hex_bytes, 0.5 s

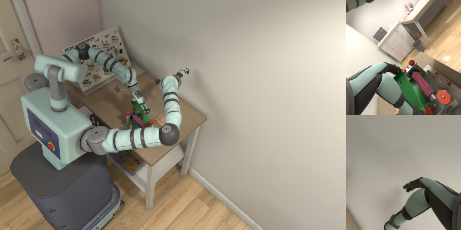R 144 1051 1090, 25 88 41, 46 -48 75, 81, tips 13 -10 103, 18 89 104, 3 90 105. L -77 1201 995, 1 100 0, -73 1 68, 81, tips 13 19 99, 18 -94 101, 3 -94 103. Base. Camera 1363, 7 78 62, 100 -9 0

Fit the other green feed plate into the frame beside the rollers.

800800800800800800000800800800800800800800800800BCE702A6C7E48097FA0007EB80580280080080080780E807800800800
